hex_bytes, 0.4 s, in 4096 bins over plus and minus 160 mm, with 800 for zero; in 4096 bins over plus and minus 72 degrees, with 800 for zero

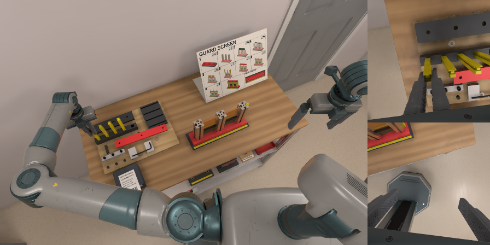R 433 706 352, 0 100 0, 100 0 -1, 128. L -470 945 447, 1 100 -4, 91 1 41, 11. Base. Camera 1084, -3 89 46, 100 3 0

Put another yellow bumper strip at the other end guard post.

8008008008008008000007CD7F93FA800800800FFF800800800
